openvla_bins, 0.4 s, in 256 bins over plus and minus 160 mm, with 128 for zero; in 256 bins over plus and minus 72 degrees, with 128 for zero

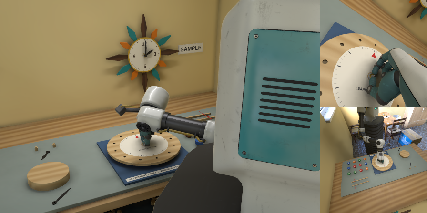R -51 129 1166, 0 93 37, -22 -36 91, 1, tips 18 35 106, 19 57 108, 6 45 63, -10 43 57, -22 41 51. Base. Camera 590, 0 -93 -37

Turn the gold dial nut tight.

128 129 126 128 202 157 0 128 128 128 128 128 128 128 128 128 128 128 128 128 128 128 128 128 128
